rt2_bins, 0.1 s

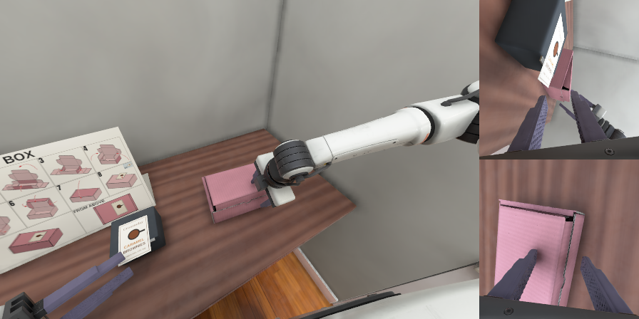R 443 -154 95, 39 4 -92, -91 -14 -39, 72. L 307 221 111, 60 -77 -22, 41 6 91, 39. Base. Head -13 43. Camera 151 -19 539, 71 -16 -68, -22 -97 0

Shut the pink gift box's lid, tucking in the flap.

0 128 128 125 128 129 128 111 126 129 126 125 128 129 177 128 128 128 128 128
